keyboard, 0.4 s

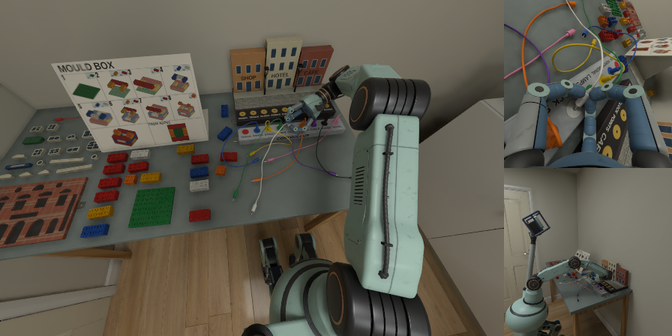R 142 500 483, -76 50 -41, -57 -24 78, 5, tips 0 -13 132, 6 7 131, -6 8 131. Base. Camera 552, 0 87 50, 100 0 0

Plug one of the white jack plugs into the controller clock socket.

> d2 w1 e1 l1 x5 thumb 0 1 -2 index -2 -1 -2 middle 1 -1 -1
